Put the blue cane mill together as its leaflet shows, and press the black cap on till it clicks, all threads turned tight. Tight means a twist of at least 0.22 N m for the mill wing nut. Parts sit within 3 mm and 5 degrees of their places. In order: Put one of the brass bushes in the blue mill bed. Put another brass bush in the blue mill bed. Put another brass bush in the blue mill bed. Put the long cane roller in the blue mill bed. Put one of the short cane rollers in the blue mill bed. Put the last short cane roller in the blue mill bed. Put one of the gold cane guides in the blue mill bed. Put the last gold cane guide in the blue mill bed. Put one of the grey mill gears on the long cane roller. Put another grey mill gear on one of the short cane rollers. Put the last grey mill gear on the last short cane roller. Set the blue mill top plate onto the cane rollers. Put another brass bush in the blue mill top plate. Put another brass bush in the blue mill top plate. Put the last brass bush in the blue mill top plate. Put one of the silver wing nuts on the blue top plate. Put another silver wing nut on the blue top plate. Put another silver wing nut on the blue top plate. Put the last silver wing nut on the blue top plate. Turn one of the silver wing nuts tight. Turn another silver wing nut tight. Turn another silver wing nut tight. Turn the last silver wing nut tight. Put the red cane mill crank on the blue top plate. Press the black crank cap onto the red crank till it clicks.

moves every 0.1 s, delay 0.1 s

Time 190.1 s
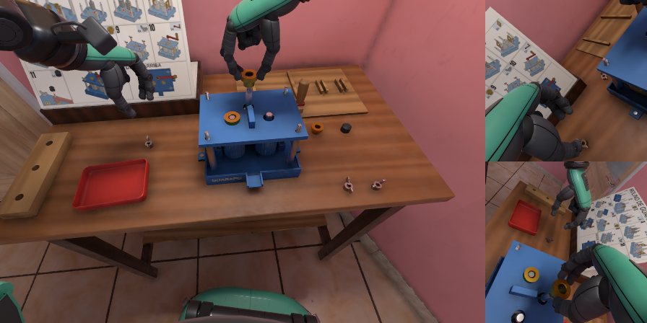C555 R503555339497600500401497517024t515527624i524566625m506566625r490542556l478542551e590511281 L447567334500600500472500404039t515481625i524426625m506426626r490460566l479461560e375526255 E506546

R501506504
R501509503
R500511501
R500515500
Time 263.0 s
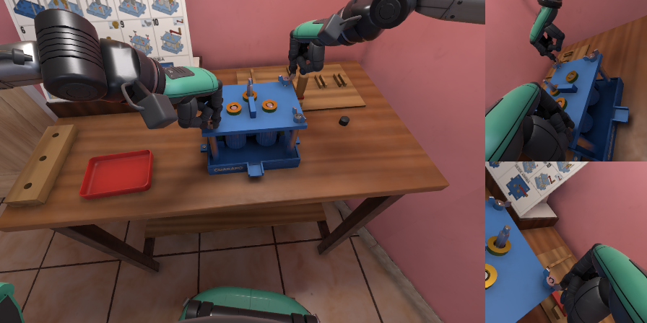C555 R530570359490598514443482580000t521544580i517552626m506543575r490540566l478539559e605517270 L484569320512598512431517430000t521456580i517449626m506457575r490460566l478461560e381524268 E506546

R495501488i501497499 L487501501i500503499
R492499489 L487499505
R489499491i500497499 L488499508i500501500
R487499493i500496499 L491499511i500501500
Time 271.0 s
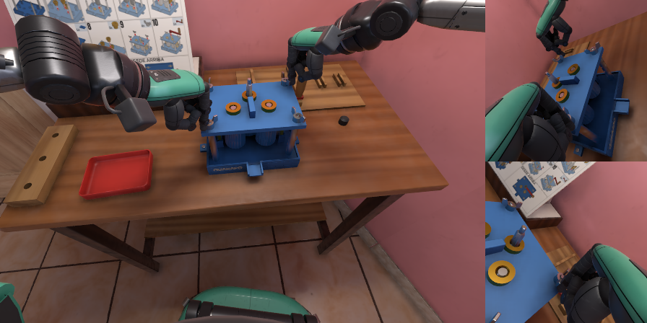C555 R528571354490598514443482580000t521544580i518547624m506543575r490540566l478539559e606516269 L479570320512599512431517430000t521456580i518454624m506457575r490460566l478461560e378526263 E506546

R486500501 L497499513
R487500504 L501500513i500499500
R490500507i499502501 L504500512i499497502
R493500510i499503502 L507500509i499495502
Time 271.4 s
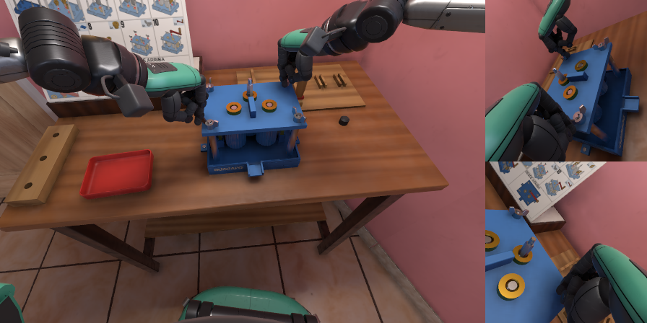C555 R523571354490598514443483580000t521544580i518543622m506543575r490540566l478539559e604515272 L478570325512599512431517430000t521456580i518459621m506457575r490460566l478461560e379526264 E506546

R496500511i499504502 L510500507i499495502
R500500512 L512501503i499494502e506495511
R503500512 L513501500
R507500512i499505502 L513500497i499493503
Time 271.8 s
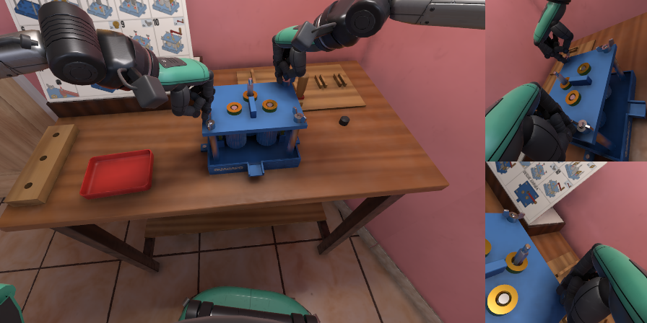C555 R521571358490599514443483580000t521544580i518543623m506543575r490540566l478539559e601516274 L481570328512599512431517430000t521456580i518458622m506457575r490460566l478461560e382525269 E506546

R509500510i499506502 L512501493
R512500508i499507502 L511501490
R514500505i499506502 L508500488
R514500501 L505500487
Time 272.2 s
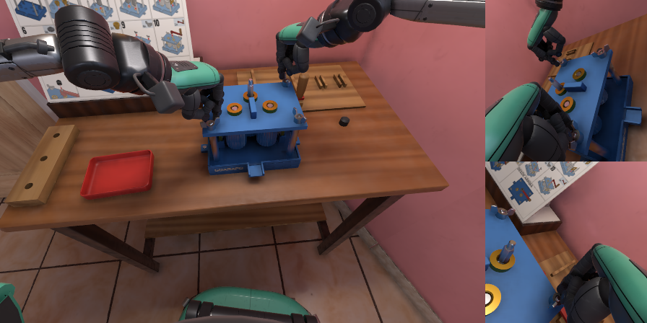C555 R524571362490598514443483580000t521544580i518546624m506543575r490540566l478539559e601517275 L485570326512598512431517430000t521456580i517451625m506457575r490460566l478461560e384524272 E506546

R514500497i499504501 L501500487i500501499
R511500493 L498500487
R508500493i500499500e506497494 L497500490i500504498
Li501506498
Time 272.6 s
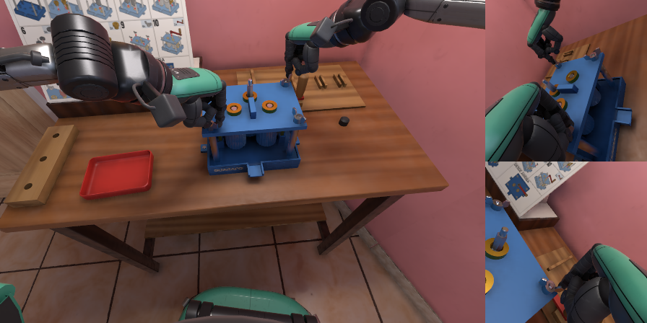C555 R529571361490598514443483580000t521544580i517552626m506543575r490540566l478539559e604518272 L486571321512598512431517430000t521456580i516448625m506457575r490460566l478461560e383524270 E506546

Ri500498499 L499500498i501508498
Ri500498499 Li501508497
Ri501495498 Li501509497
Li501506497
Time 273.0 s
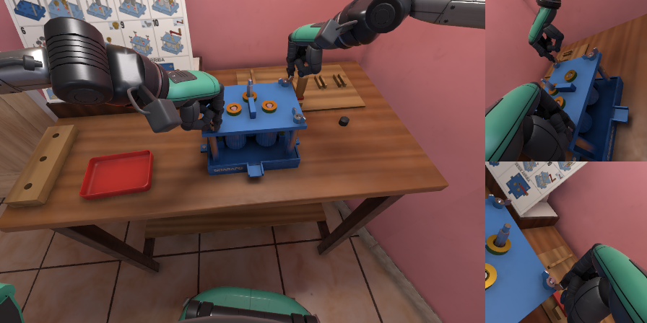C555 R530571360490598514443483580000t521544580i516553626m506543575r490540566l478539559e604517271 L485571320512598512431517430000t521456580i517451625m506457575r490460566l478461560e382525269 E506546

Ri501495499
Ri500495499 Li501506497
Ri501494498 Li500503499
Ri501495498 Li500503499
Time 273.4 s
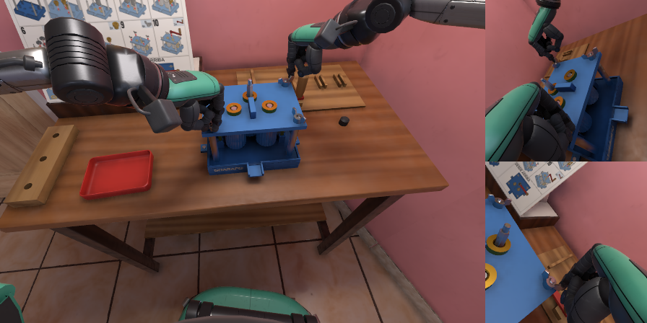C555 R530571361490598514443483580000t521544580i517552626m506543575r490540566l478539559e604517271 L485571320512599512431517430000t521456580i518454623m506457575r490460566l478461560e382525269 E506546

Ri501495498 Li501505498
Ri500498499 Li501507497
R501499497i500499499 L498499498
R502500494 L496498496i501508497
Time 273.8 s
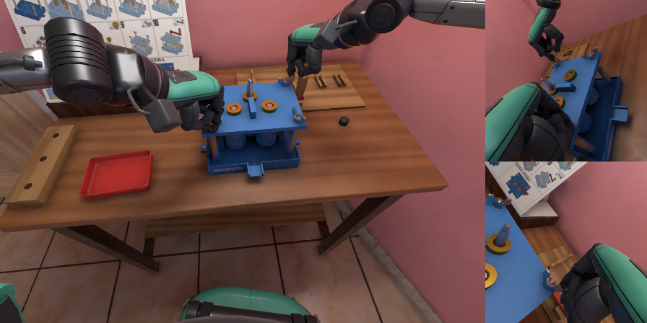C555 R530571360490598514443483580000t521544580i517549625m506543575r490540566l478539559e604517271 L485571320512599512431517430000t521456580i518455623m506457575r490460566l478461560e382525269 E506546

R503500492i501494498 L494498495i502508496
R502499492i501491497 L493499495i502508496
R501499492i502490496 L493499497
R499499493i501495498 L493499499i499501500
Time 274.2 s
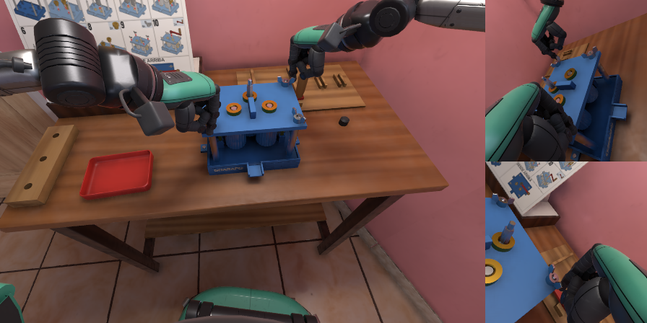C555 R530572358490598514443482580000t521544580i517549625m506543575r490540566l478539559e606517270 L483570319512598512431517430000t521456580i520463620m506457575r490460566l478461560e381525267 E506546

R499500493i501496498 L494499500i498492504
R498499494i500496499 L494500500i498492504
R497499495 L495500501i499493503
Ri501494497 Li499493503
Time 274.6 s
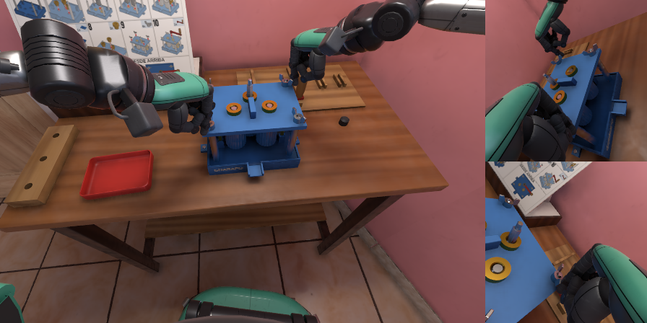C555 R530572356490598514443483580000t521544580i518545623m506543575r490540566l478539559e607517269 L481570319512598512431517430000t521456580i518459622m506457575r490460566l478461560e379526264 E506546

Ri501494497
Ri500498499 Li499494502
Ri499507503
Ri498509504 Li499494502
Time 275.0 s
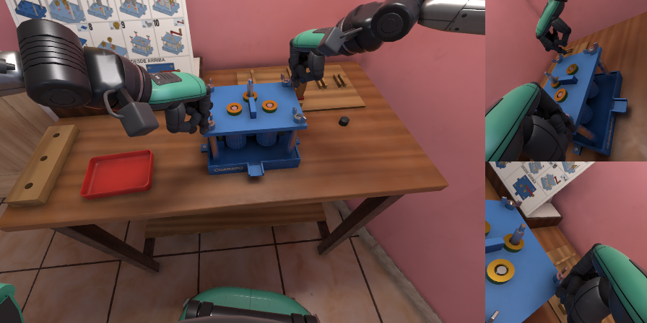C555 R530571355490598514443483580000t521544580i519539620m506543575r490540566l478539559e607517269 L480570319512598512431517430000t521456580i518456623m506457575r490460566l478461560e379526264 E506546

Ri498509504
R500501502i498509504 Li498494502
R500501502i499508503 Li498493502
Ri499506502 Li498492503
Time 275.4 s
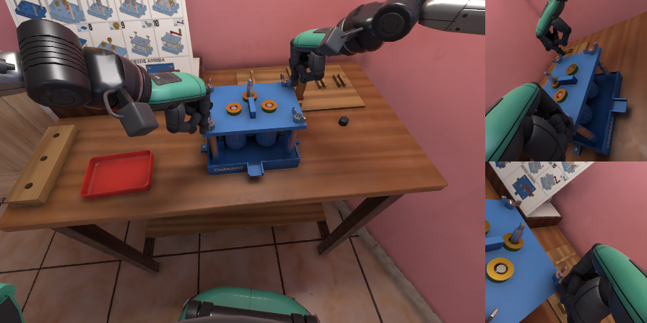C555 R530571356490598514443483580000t521544580i517547624m506543575r490540566l478539559e607517269 L480570319512598512431517430000t521456580i518456623m506457575r490460566l478461560e379526264 E506546

hold
Li498491503
R499500500 L500500502i498491503
R496500498 L497500505
R493499495 L494499508i498490503
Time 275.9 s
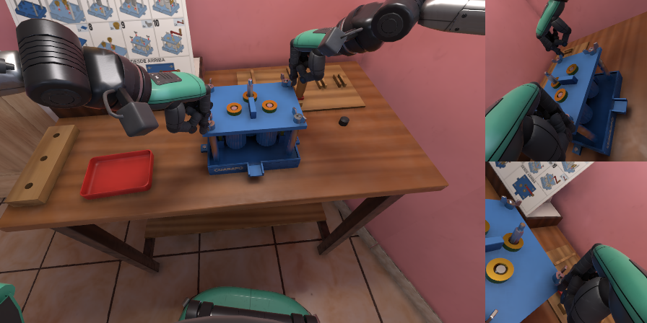C555 R530571355490598514443483580000t521544580i517550625m506543575r490540566l478539559e607517269 L480570319512599512431517430000t521456580i518455623m506457575r490460566l478461560e379526263 E506546

R490499494i500501500 L493500510i498490503
R488500496i500499500 L494500510i499498501
R487500498 L496500511
R488501501i500502501 L500501511i499498501
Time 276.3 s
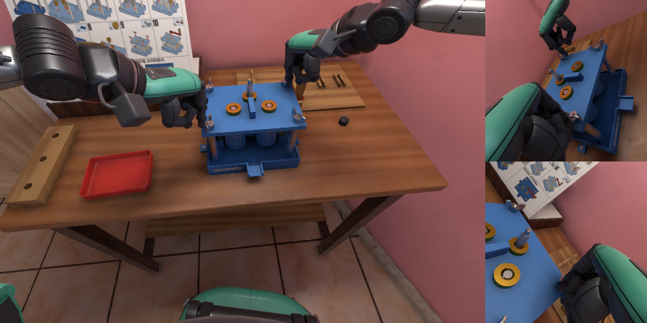C555 R527571354490598514443483580000t521544580i517550625m506543575r490540566l478539559e606516269 L478570322512599512431517430000t521456580i517448626m506457575r490460566l478461560e378526262 E506546

R489501505i500501500 L503501510i500503499
R491501507e491498508 L505500509i501504499
R494500507e492496506 L505500506i501504499e504496508
R496499507i499503501 L505500504
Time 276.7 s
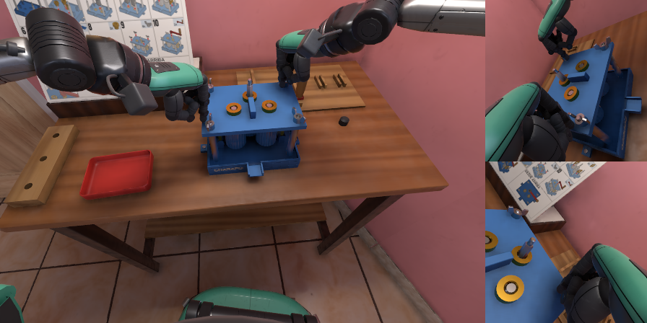C555 R522572355490598514443483580000t521544580i518545623m506543575r490540566l478539559e603516272 L479570326512599512431517430000t521456580i517450625m506457575r490460566l478461560e380526265 E506546

R498499507 L505499503
R499499507 L505500502
R500500507i499505502 L506500501
R502500507i499508503 L508500500
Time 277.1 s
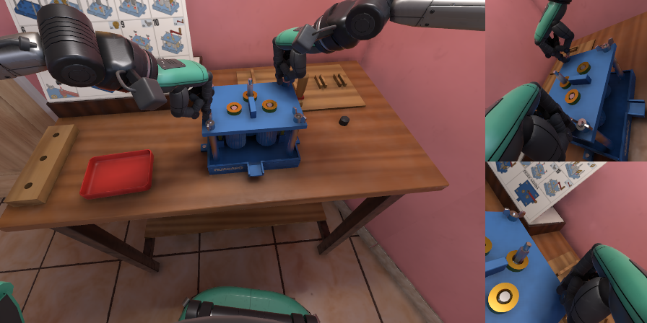C555 R521571357490598514443483580000t521543580i518544623m506543575r490540566l478539559e601515274 L480570328512599512431517430000t521456580i518453624m506457575r490460566l478461560e381524268 E506546

R503500507i499507502 L509500500i499497501
R504500507i498509503 L509499499
Ri498507502 Li499495502
Ri498511503 Li499494502
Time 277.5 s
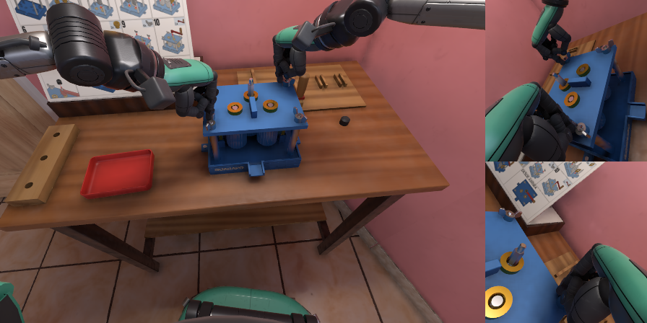C555 R522571360490599514443483580000t521543580i518543623m506543575r490540566l478539559e601516275 L482570328512599512431517429000t521456580i518456623m506457575r490460566l478461560e383524270 E506546

Ri498513504 Li499493502
Ri497514505
Li499494502
Ri497513504
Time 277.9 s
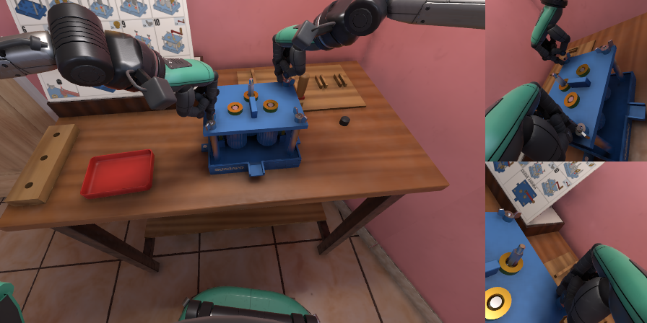C555 R522571360490598514443483580000t521544580i518543623m506543575r490540566l478539559e601516275 L483570328512599513431517429000t521456580i518455623m506457575r490460566l478461560e383524270 E506546

Ri498513504
R504499502 L504499499i498492503
R503497498i497514504 L500497499i498491503
R502493495 L497494500i498490503
R502484496 L497486500i498491503
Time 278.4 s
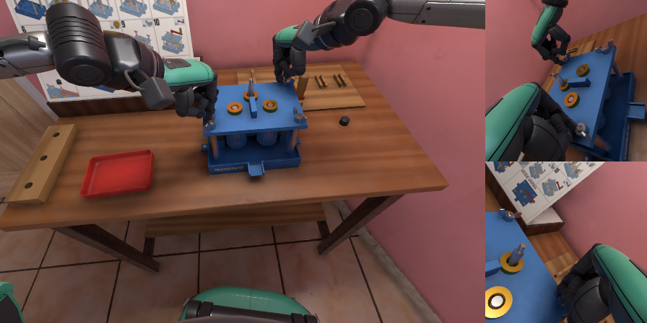C555 R522571359490599514443483580000t521544580i517549625m506543575r490540566l478539559e601516275 L482570328512599512431517430000t521456580i517454624m506457575r490460566l478461560e383524269 E506546

R502477496 L498479500
R503474490500501500500 L496474499i499497501
R505476479500502500500i501496499 L492474498500500500500i501505499
R509484463500503500500i501494498e519488476 L489475497i501506498
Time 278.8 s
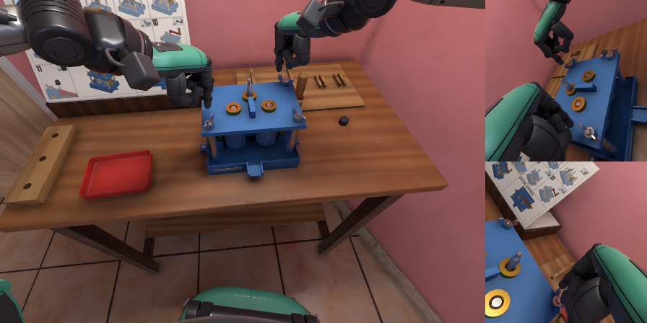C555 R522563356490598515443482580000t521544580i516555626m506543575r490540566l478539559e602513272 L480563328512599512431517430000t521456580i516446626m506457575r490460566l478461560e381523267 E506546

R512493452500504500500 L489479497e495497491
R513501449499504499500i500498500 L494488498e497497495
R512502454499503499500 Li500502500e498496498
R510506462499503500500 Li500502499
